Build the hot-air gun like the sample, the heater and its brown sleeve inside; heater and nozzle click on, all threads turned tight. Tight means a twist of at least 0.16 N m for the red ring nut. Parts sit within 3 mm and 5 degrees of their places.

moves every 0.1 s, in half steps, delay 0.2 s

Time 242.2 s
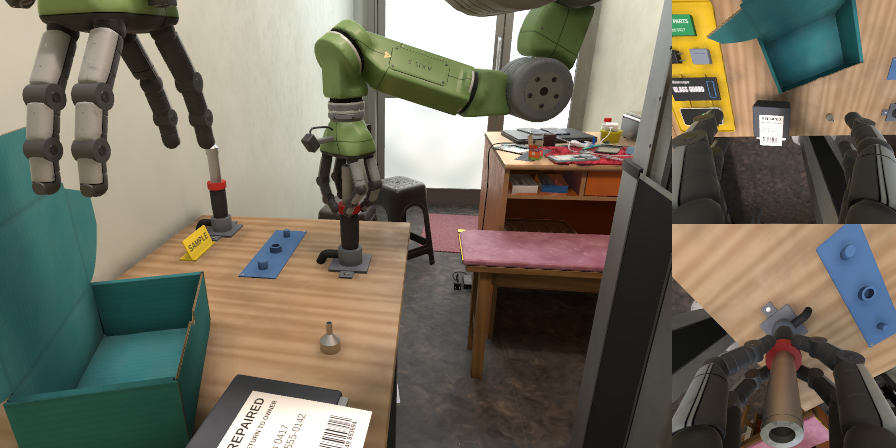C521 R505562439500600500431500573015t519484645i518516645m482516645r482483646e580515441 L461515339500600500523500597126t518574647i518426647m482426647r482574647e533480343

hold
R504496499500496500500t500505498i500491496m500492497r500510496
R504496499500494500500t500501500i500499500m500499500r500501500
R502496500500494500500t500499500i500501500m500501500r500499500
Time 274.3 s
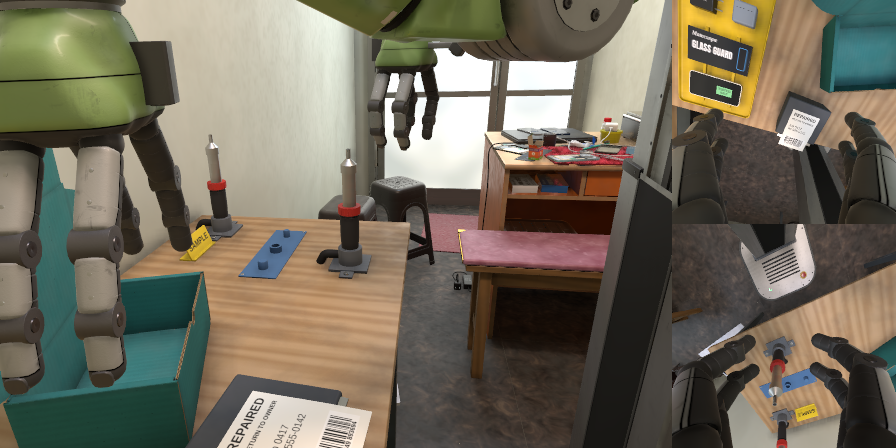C521 R526528420500600500444500417060t519462646i518538647m482538647r482463646e593493447 L468529310500600499492500600126t518574647i518426647m482426647r482574647e536489338

hold
hold
hold
hold
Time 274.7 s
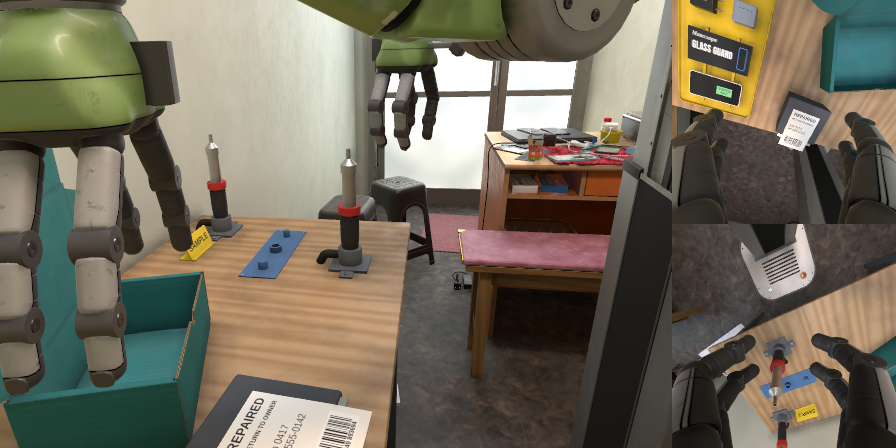C521 R526528420500600500444500417060t519462646i518538647m482538647r482463646e593493447 L468529310500600499492500600126t518574647i518426647m482426647r482574647e536489338

hold
hold
hold
hold
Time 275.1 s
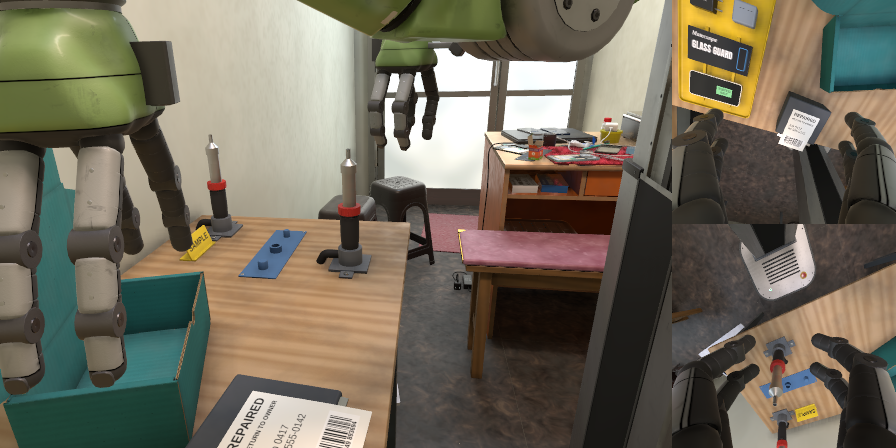C521 R526528420500600500444500417060t519462646i518538647m482538647r482463646e593493447 L468529310500600499492500600126t518574647i518426647m482426647r482574647e536489338

done
